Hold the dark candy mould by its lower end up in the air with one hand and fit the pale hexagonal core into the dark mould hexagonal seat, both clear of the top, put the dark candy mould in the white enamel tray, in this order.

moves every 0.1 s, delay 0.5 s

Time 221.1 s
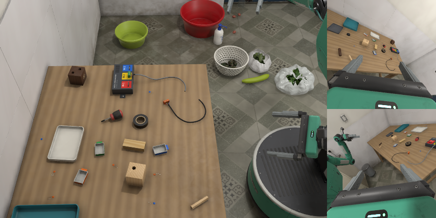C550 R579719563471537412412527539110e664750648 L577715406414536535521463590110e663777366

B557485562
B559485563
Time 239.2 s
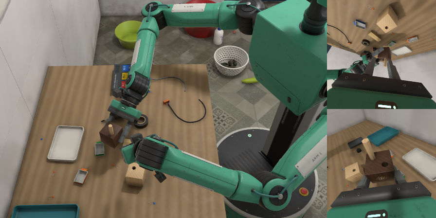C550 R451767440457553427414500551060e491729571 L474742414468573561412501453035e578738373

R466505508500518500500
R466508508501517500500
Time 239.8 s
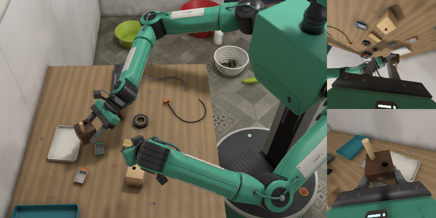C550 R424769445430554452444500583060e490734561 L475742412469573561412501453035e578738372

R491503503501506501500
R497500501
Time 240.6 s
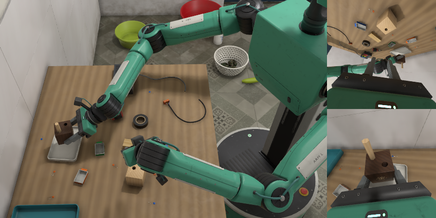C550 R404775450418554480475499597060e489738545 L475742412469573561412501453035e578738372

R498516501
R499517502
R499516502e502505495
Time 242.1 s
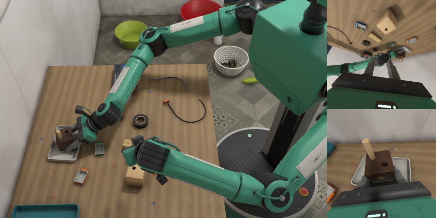C550 R402788451418554480475499597060e490741544 L475742412469573561412501453035e578738372

R507489502
R513481503
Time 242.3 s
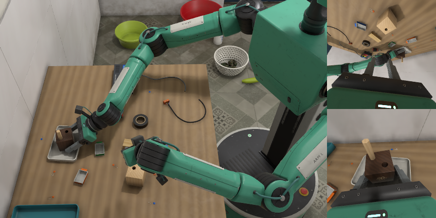C550 R402788451418554480475499597074e490741544 L475742412469573561412501453035e578738372

R518475504
R524468506
R529465506
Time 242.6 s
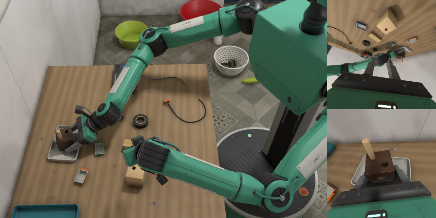C550 R402788451418554480475499597074e490741544 L475742412469573561412501453035e578738372

R530467507e498487515
R527473507
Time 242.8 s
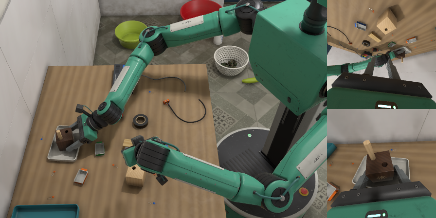C550 R403786451418554480475499597074e489740545 L475742412469573561412501453035e578738372

R520480504
R513487502
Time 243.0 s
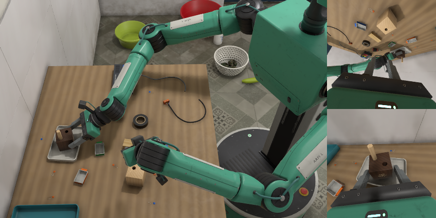C550 R407781452418554479475499597074e489739549 L475742412469573561412501453035e578738372

R506493501
hold
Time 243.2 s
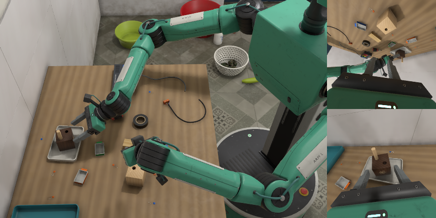C550 R413773454418554479475499597074e489736553 L475742412469573561412501453035e578738372

R501499500
hold
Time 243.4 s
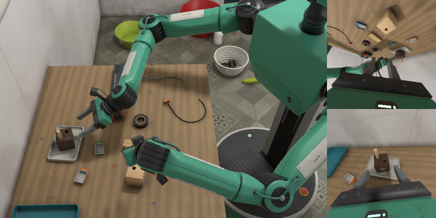C550 R419767455418554479475499597074e489733557 L475742412469573561412501453035e578738372

hold
hold
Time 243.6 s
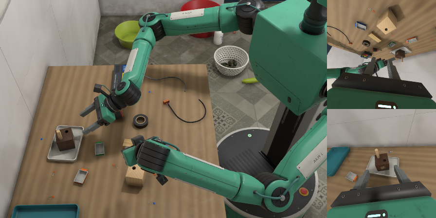C550 R422764456418554479475499597074e489733558 L475742412469573561412501453035e578738372

hold
hold
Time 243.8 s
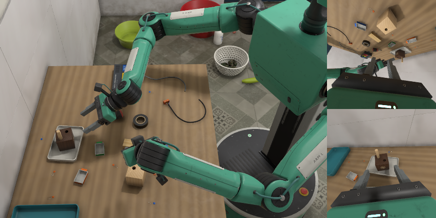C550 R423764456418554480475499597074e489732558 L475742412469573561412501453035e578738372

hold
hold
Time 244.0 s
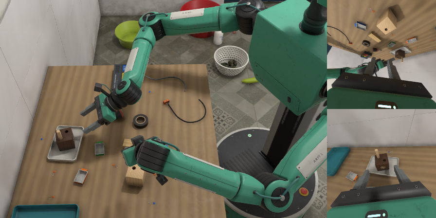C550 R423764456418554480475499597074e489732558 L475742412469573561412501453035e578738372

hold
hold
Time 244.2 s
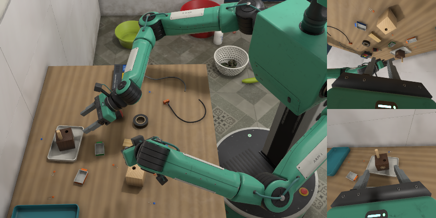C550 R423764456418554480475499597074e489732558 L475742412469573561412501453035e578738372

hold
hold
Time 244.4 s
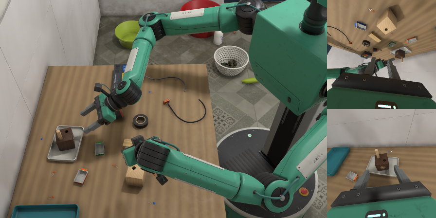C550 R423764456418554480475499597074e489732558 L475742412469573561412501453035e578738372

done
